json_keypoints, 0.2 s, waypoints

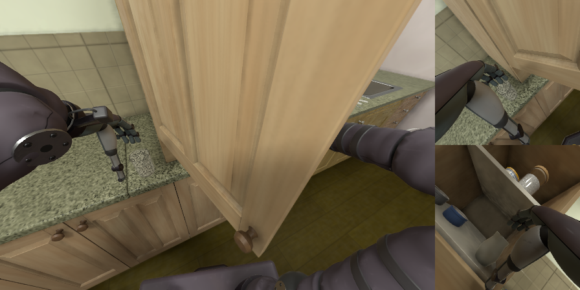R 631 -247 1162, 76 32 -56, 40 45 80, 114, tips 15 -25 137, 21 109 141, 3 109 141, -12 110 136, -28 107 120. L 370 183 1138, 4 -14 -99, -100 -1 -4, 114, tips 15 24 137, 21 -109 141, 4 -109 140, -13 -110 136, -28 -111 118. Camera 54 -10 1423, 75 -9 -65, -12 -99 0
{"right": {"points": [539.3, -285.3, 1229.4, 604.2, -277.5, 1108.5, 657.8, -217.0, 1215.7], "thumb": [15.3, -25.1, 137.1], "index": [20.7, 109.5, 140.9], "middle": [3.5, 108.9, 141.0], "ring": [-12.3, 110.1, 136.2], "little": [-27.6, 107.0, 120.2]}, "left": {"points": [365.2, 198.9, 1256.9, 302.6, 181.8, 1135.7, 436.7, 183.3, 1140.5], "thumb": [15.1, 24.4, 137.4], "index": [21.0, -109.2, 140.6], "middle": [4.0, -109.3, 140.5], "ring": [-12.5, -110.0, 135.9], "little": [-28.1, -111.1, 118.1]}}

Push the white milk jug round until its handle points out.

{"right": {"points": [577.2, -280.0, 1227.7, 648.8, -270.5, 1110.7, 694.8, -209.1, 1220.9], "thumb": [15.3, -25.1, 137.5], "index": [20.8, 109.6, 141.2], "middle": [3.5, 109.1, 141.0], "ring": [-12.8, 110.6, 135.9], "little": [-27.7, 111.1, 117.6]}, "left": {"points": [365.3, 198.8, 1256.8, 302.8, 181.7, 1135.6, 436.9, 183.2, 1140.4]}}
